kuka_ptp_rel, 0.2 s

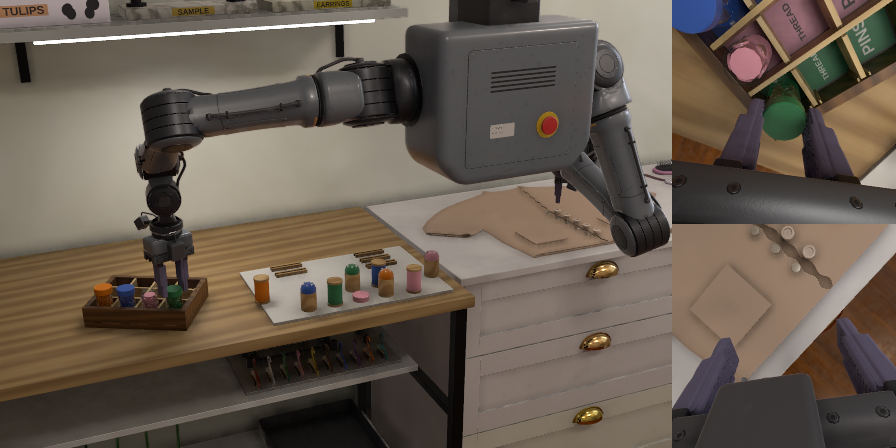R joints -24 12 14 135 62 -90 -27, 306 -471 149, 36 -31 -88, -64 -77 0, 94. L joints 73 85 -100 93 -62 -3 -67, 347 567 86, 0 0 -100, 27 -96 0, 37. Torso joints 487. Camera -1267 832 812, 87 -35 -35, -38 -92 -2

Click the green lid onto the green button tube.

R: PTP_REL {A1 0.10, A2 -0.17, A3 0.23, A4 -0.06, A5 0.03, A6 0.00, A7 -0.37}
L: PTP_REL {A1 -0.10, A2 -0.04, A3 -0.04, A4 0.11, A5 0.13, A6 -0.03, A7 0.12}
L: GRIP(28.0)
